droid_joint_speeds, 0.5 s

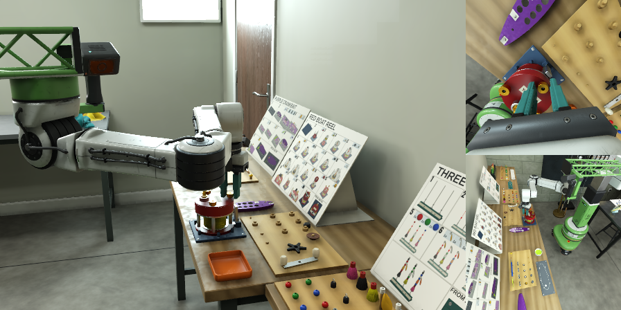R joints 47 87 -86 124 90 -95 -153, 784 54 112, 0 0 -100, 77 -64 0, 29. Torso joints 323. Base. Camera 372 -1070 564, 34 90 -27, 94 -35 -1

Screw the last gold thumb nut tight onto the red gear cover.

[0.00, 0.02, -0.01, 0.00, 0.01, 0.02, 0.32, 1.00, 0.000, 0.000, 0.000, 0.000]
